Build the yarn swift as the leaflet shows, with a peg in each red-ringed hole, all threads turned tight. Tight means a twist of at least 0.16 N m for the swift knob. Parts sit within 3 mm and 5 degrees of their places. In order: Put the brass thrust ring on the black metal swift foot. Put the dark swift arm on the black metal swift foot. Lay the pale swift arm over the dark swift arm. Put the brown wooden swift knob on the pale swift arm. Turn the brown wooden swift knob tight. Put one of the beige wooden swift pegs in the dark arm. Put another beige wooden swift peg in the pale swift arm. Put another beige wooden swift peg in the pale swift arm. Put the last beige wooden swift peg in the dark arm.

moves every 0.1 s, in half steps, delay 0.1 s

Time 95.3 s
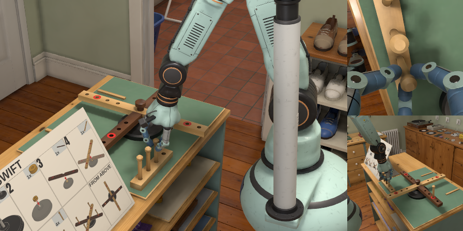C532 R493729572484599504464490593011t500488647i513507647m488507647e547592561

Rt500502499i497498498m503498498
Rt500506496i491495494m509494494
Rt500510494i485492491m514492491
Rt500511494i485492491m515492491
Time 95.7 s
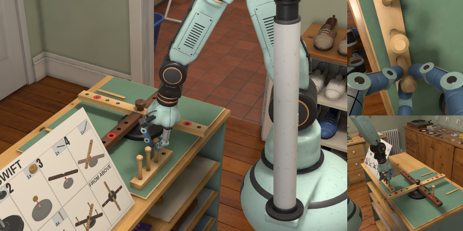C532 R493729572484599504464490593007t500490646i511506646m490506647e547592561

Rm515492491
hold
hold
hold
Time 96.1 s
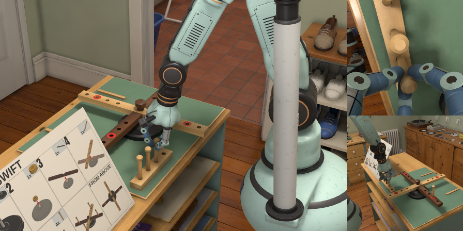C532 R493729572484599504464490593007t500490646i511506646m490506646e547592561

hold
hold
hold
hold
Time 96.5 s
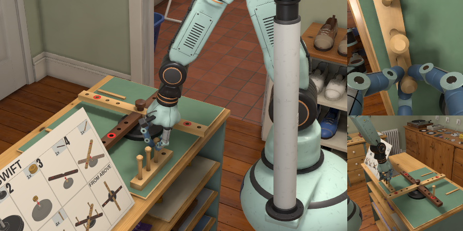C532 R493729572484599504464490593007t500490646i511506646m490506646e547592561

hold
hold
R500480500
R499458502
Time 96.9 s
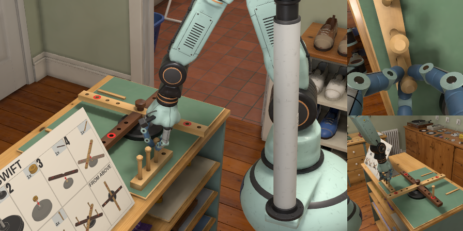C532 R493729572484599504464490593007t500490646i511506646m490506646e547592561

R494444512502504505500
R482440527504508509500
R467444548504510509500
R454454569505510512500
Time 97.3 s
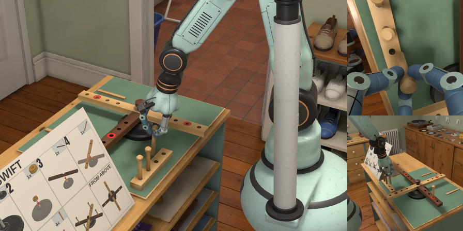C532 R491718575480598506467488594007t500490646i511506646m490506646e557589559

R447466578505510512500
R442474583504512509500
R441482585503512508500
R441488585502512505500
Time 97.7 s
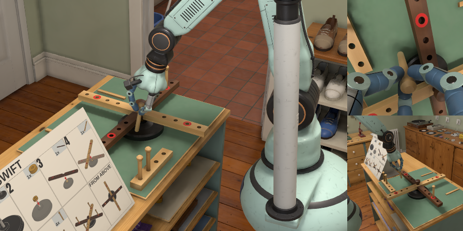C532 R478710594473596511477483596007t500490646i511506646m490506646e553590563

R440490586499512502500
R439492588498512499500
R438496587497512496500
R439500585496510494500
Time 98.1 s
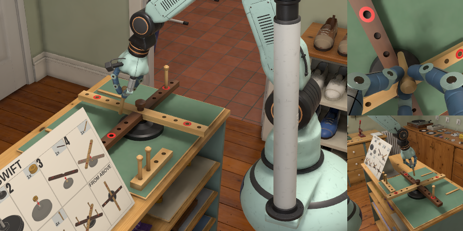C532 R466708610473596512485484597007t500490646i511506646m490506646e544594569

R439500585494510490500
R439500584493512487500
R441502580494512486500
R446504576494510486500
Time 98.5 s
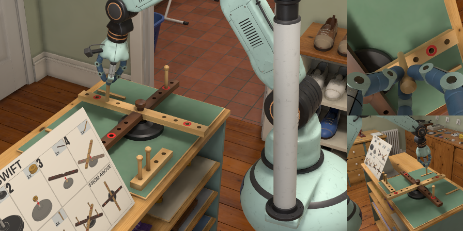C532 R452708631484598508493490599007t500490646i511506646m490506646e526610584

R458502557496506491500
R472500537498504495500
R486498518499504497500
R495500506
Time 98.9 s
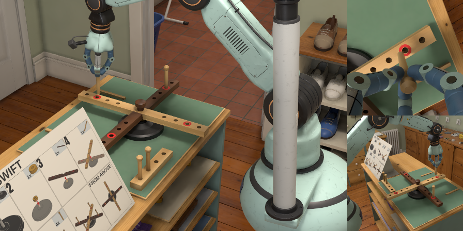C532 R444709642491599506497494600007t500490646i511506646m490506646e518620590

hold
hold
R498510499506500501500
R498520499511500501500
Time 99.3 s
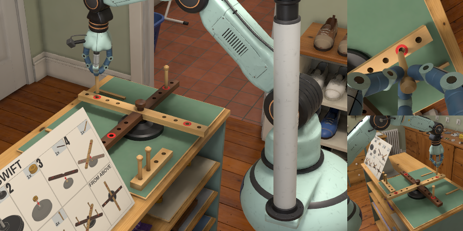C532 R444709642491599506498494600007t500490646i511506646m490506646e518621591

R498520499
R498516499
R500516500
R500518500
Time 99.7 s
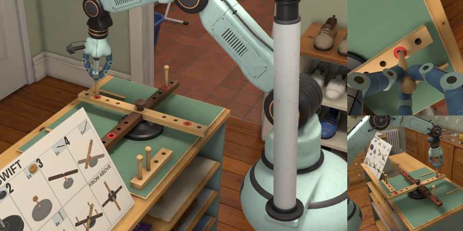C532 R443713642491599510498490599007t500490646i511506646m490506646e517621590

R500520500
R500520500
R500512500
hold
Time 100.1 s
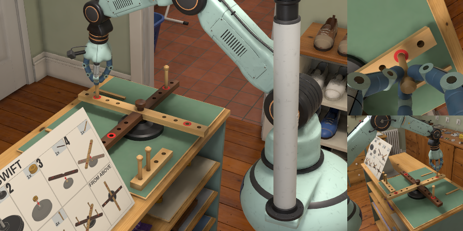C532 R443717642491599510498490599007t500490646i511506646m490506646e516622591

hold
Rt500508496i490495494m512494493
Rt500503499i496498498m504498498
Rt500499500i501500500m499500500
Rt500497500i503501500m497501500
Rt500495500i504502500m496502500
Rt500487500i510506500m490506500
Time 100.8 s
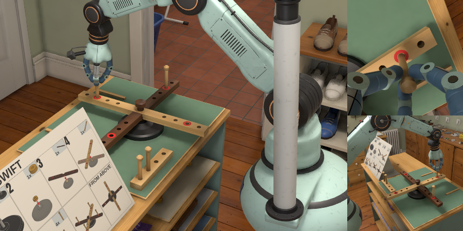C532 R443717642491599510498490599011t500488646i513507646m488506647e516622591

Rt500489500i507505500m492505500
hold
hold
hold
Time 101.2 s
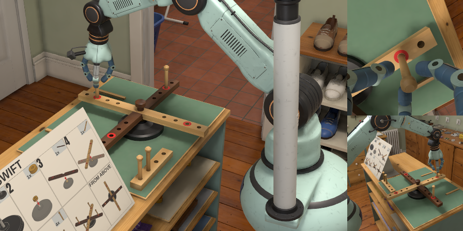C532 R443717642491599510498490599031t500476646i520512646m479512647e516622591

R500496500
R500478500
R503458495m501500500
R517454471502496505500t500503499i496497499m505497498
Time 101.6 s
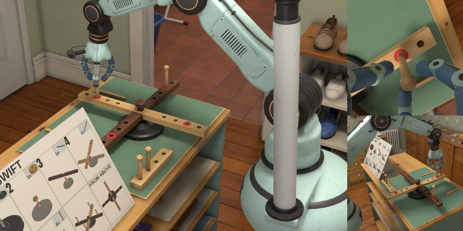C532 R443714642491599510498489599032t500476646i521512646m479512647e517620590

R534464443503490511500t500499500i501500500m501500500
R546478423504486513500t500503500i497498499m504498499
R552496412506484514500t500500501i501501501m498501501
R553506410504484513500
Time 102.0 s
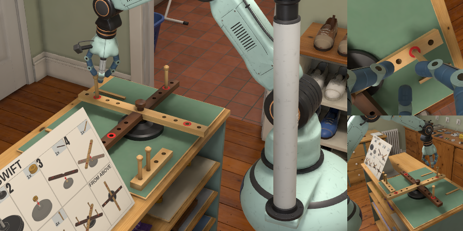C532 R449708631483598512493487599029t500477646i519511646m482511646e527608582

R552508407503486511500
R553510410503486508500
R553512408502484505500
R552512407501484503500
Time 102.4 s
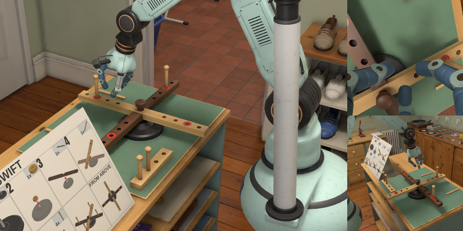C532 R460709612473595513483482597030t500477647i520512647m480511647e540597571

R551512409500484500500
R551514409497484496500
R550514411496486494500
R550514411496486491500
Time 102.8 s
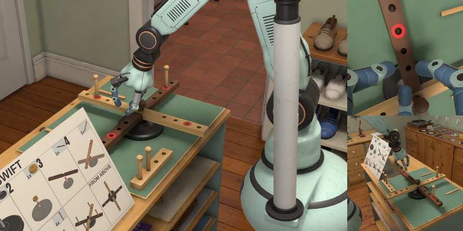C532 R473712589471595510470481594030t500477647i520512647m480511647e551591562

R549514408495484488500
R546514414496484487500
R542512423496486487500
R531510439495490488500
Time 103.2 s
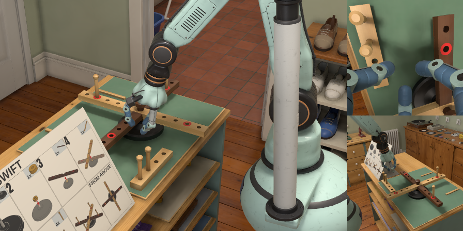C532 R484715569478597505458486590030t500477647i520512647m480511647e556589558

R521508459496494491500
R510504480498496495500
hold
hold
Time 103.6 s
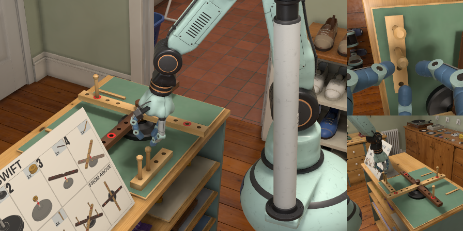C532 R488716562483598502453490588030t500477647i520512647m480511647e557589557

hold
R497520501
R496538503
R496548503
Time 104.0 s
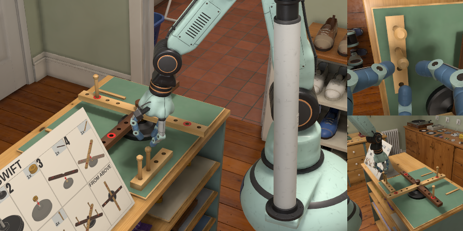C532 R488718562483598502453490588030t500477647i520512647m480511647e555589557

R497548501
R500540500
R500530500
R500516500
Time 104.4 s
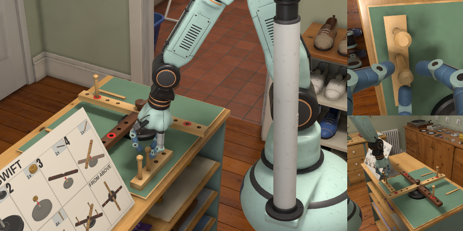C532 R487728562483599502453490588030t500477647i520512647m480511647e544593559

hold
hold
Rt500505500i495497500m505497500
hold
R500500500t500506500i495497500m505497500
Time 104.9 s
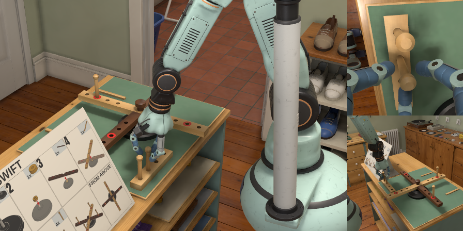C532 R487730562483599502453490588028t500478647i519511647m481511647e544593559

Rt500505500i495497500m505497500
Rt500505500i495497500m505497500
Rt500505500i495497500m505497500
Rt500505500i495497500m505497500
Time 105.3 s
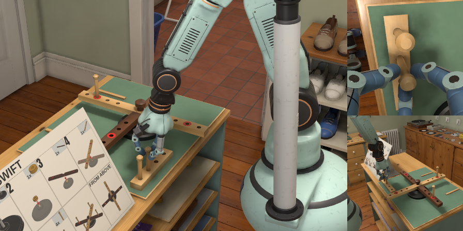C532 R487730562483598502453490588013t500485647i513507647m487507647e544593559

Rt500502499i498499499m502499499
Rt500505497i493496496m507496496
Rt500509495i487493492m512493492
Rt500512494i484491490m516491490
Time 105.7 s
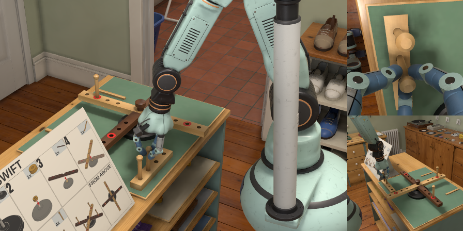C532 R487730562483598502453490588009t500488647i511506647m489506647e544593559

hold
hold
hold
R500480500
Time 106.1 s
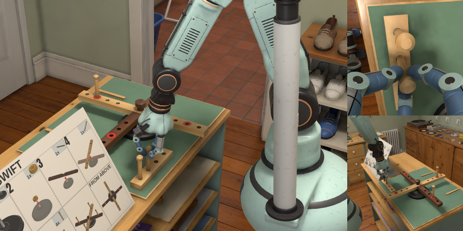C532 R487730562483599502453490588007t500489646i510506647m490506646e544593559

R501458503500502500500
R512446515502508505500
R525446531503516511500
R540450554503524513500
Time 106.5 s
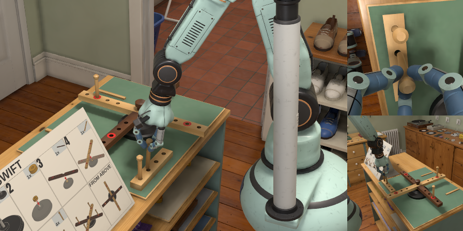C532 R488722564481598503456489589007t500489646i510506647m490506646e552590558

R551458571502530510500
R558466581501532507500
R560474585499532502500
R559480586496532495500
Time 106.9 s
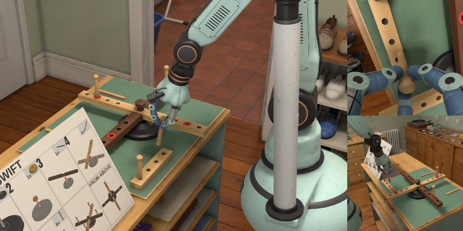C532 R500712580474596509479485597007t500489646i510506647m490506646e572586555

R557486585493530487500
R553492581493528483500
R546494573493526483500
R535498554495520484500
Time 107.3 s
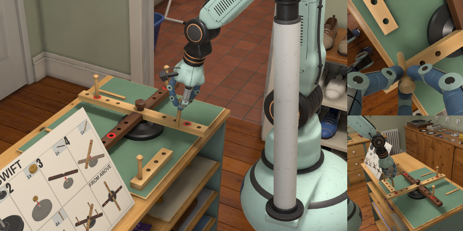C532 R512709598484598508500492600007t500489646i510506647m490506646e571586554

R524502537497514487500
R511502519
R504502505499502497500
R500500500501500498500
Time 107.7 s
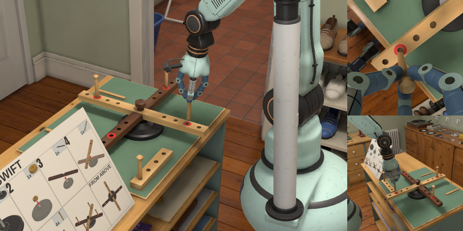C532 R517709604491599507508494599007t500489646i510506647m490506646e569586557

R500500500
hold
R500502500
R496510498502500501500
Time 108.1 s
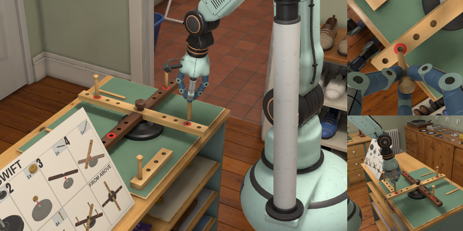C532 R517709604492599507508493599007t500489646i510506647m490506646e569586556

R494516495504500500500
R495518497
R498516499502500501500
R500516500
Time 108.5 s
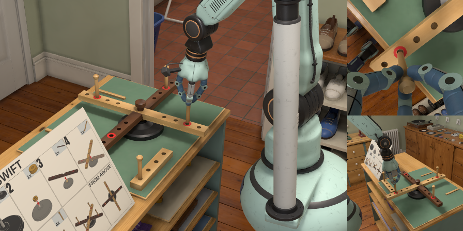C532 R516712604492599509508491599007t500489646i510506647m490506646e567587558

R500516500
R500518500
R500518500
R500512500
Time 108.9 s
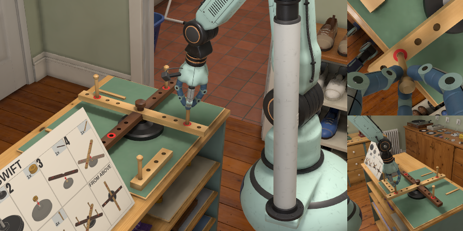C532 R516715604492599510508491599007t500489646i510506647m490506646e565587560

hold
hold
hold
Rt500506497i492496496m508496496
Rt500501500i499500500m501500500
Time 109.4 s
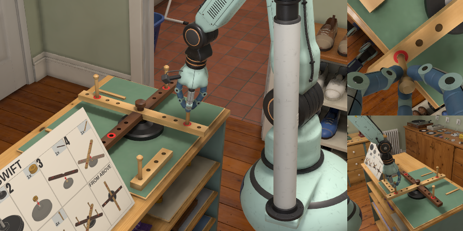C532 R516717604492599510508491599007t500489646i510506647m490506646e564587561

Rt500498500i502501500m498501500
Rt500496500i503502500m497502500
Rt500489499i509505499m491505499
Rt500489500i510505500m490505500
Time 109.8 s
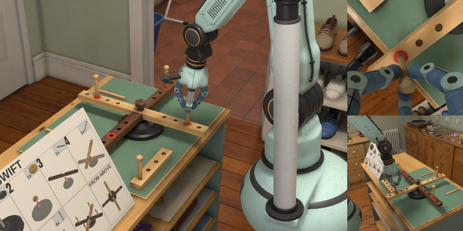C532 R516717604492599510508491599017t500483646i514508647m486508647e564587561

Rt500493500i507504500m493504500
hold
hold
hold
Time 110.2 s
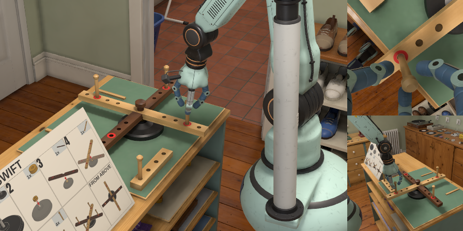C532 R516717604492599510508491599032t500476646i521512647m479512647e564587561

R500488500
R500468500
R495452488501492503500m501500500
R483442471503478508500
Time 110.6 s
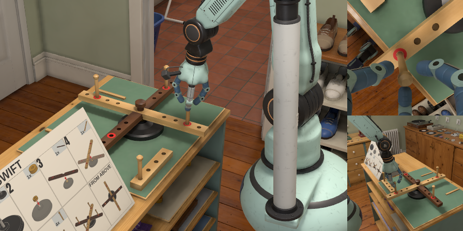C532 R515711603490599510506491599032t500476646i521512647m479512647e569586557

R470454449506464514500
R458478429509454518500
R449498420510448516500
R446508416511446514500
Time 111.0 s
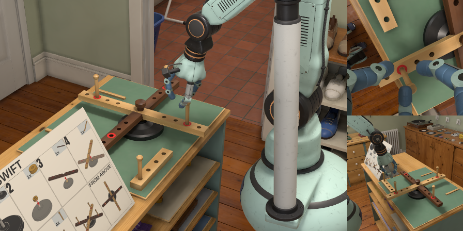C532 R506705589476597511476483596032t500476646i521512647m480512647e578586551

R447516415511446510500
R447520415511446505500
R446524416509448500500
R445526418507448495500
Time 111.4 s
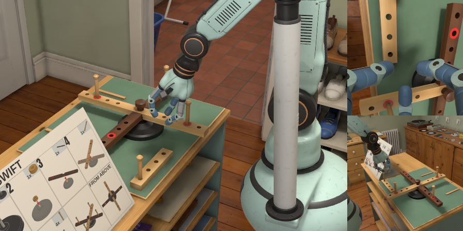C532 R495708571469595508441475577032t500476646i521512647m480512647e574586555

R447528419505448489500
R450528423505450487500
R460526437503460486500
R471522456501472489500
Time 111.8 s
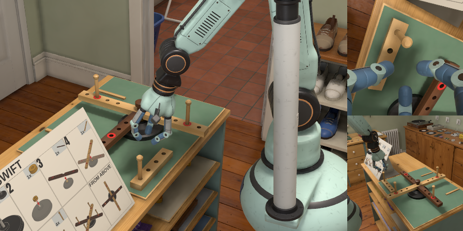C532 R485713557475597502418478553032t500476646i521512647m480512647e562587556

R483514476501482494500
R494506490
hold
hold
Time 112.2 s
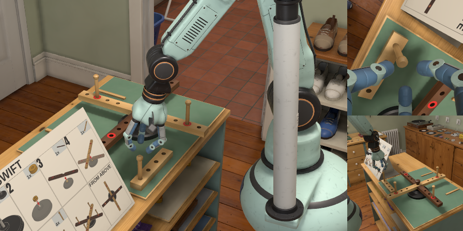C532 R482716552480598501412481543032t500476646i521512647m480512647e554589556

hold
R497520501
R496538503
R496548503
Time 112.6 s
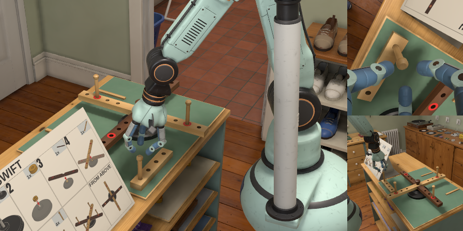C532 R482719552479598501412481543032t500476646i521512647m480512647e552590556

R497548501
R500540500
R502530501
R502516501
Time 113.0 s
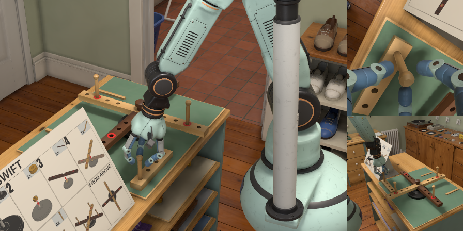C532 R482729553480598500412481543032t500476646i521512647m480512647e542594556

R500504500
hold
Rt500505500i496497500m504497500
hold
Rt500505500i495497500m504497500
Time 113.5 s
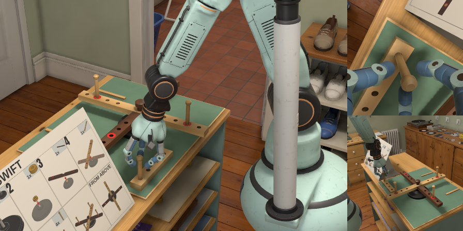C532 R482729552479598500412481543027t500479646i519511647m482511647e541594556

Rt500505500i495497500m505497500
Rt500505500i495497500m505498500
Rt500505500i495497500m505497500
Rt500505500i495497500m505497500
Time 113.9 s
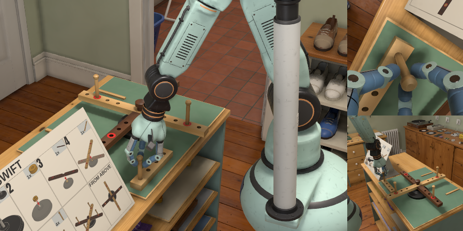C532 R482729552479598500412481543014t500485646i513507647m487508647e541594556

Rt500505500i495497500m505497500
Rt500501500i498499499m502499499
Rt500504497i492496495m507496495
Rt500509494i487493491m513492491
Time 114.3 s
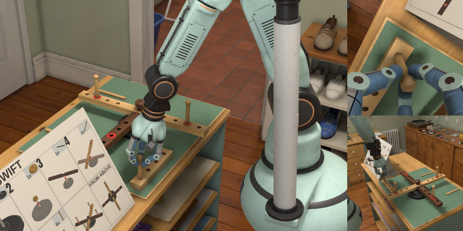C532 R482729552479598500412481543009t500487647i511506648m489506647e541594556

Rt500512493i484491490m515491490
Rt500511494i486492491m515492491
hold
hold
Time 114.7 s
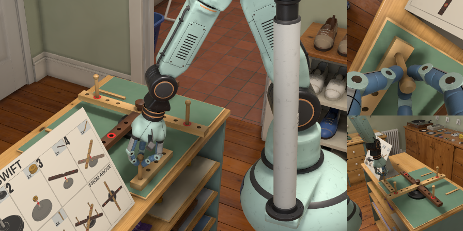C532 R482729553479598500412481543007t500489646i510505646m490505646e541594556

hold
hold
hold
R500496500
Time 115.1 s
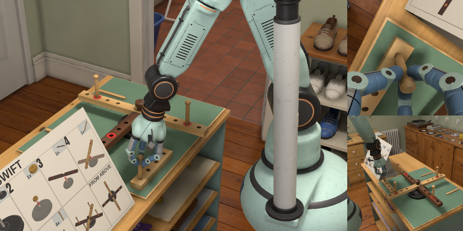C532 R482729552479598500412481543007t500489646i510505646m490505646e541594556

R500478500
R500458504499500502500
R500446522501506507500
R501442546503512513500
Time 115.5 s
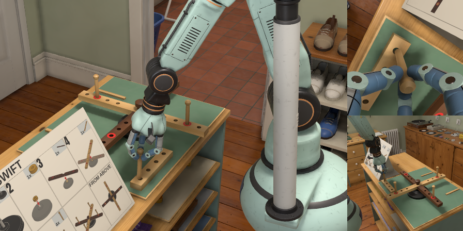C532 R482722555477597501413479545007t500489646i510505646m490505646e549591556

R494446573502514514500
R482456592499516511500
R460466592499518502500
R437472584499518493500
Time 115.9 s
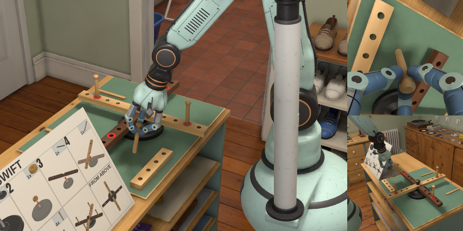C532 R479712570470595503420473554007t500489646i510505646m490505646e557589558

R422482570497518483500
R418488559496516478500
R437496544497512480500
R461500532498508486500
